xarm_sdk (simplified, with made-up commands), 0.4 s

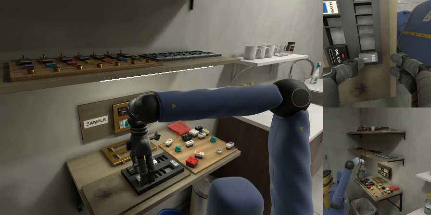R 375 197 88, -7 -2 -100, -94 -33 7, 52, tips 0 -38 176, 15 36 178, -15 36 178. Base. Camera -209 233 602, 91 -17 -38, -17 -98 2
arm.set_servo_cartesian([375.5, 197.1, 88.2, 175.9, 0.3, -70.6])
arm.set_gripper_position(291)
arm.move_thumb(0.0, -38.3, 176.4)
arm.move_index(15.2, 36.3, 178.3)
arm.move_middle(-15.2, 36.5, 177.6)
base.move(0.0, 0.0, 0.0)

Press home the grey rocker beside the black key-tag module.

arm.set_servo_cartesian([358.9, 189.7, 80.5, 175.3, 0.0, -68.9])
arm.set_gripper_position(287)
arm.move_thumb(0.0, -37.8, 176.3)
arm.move_index(15.2, 36.0, 178.5)
arm.move_middle(-15.2, 36.3, 177.7)
base.move(0.0, 0.2, 0.0)
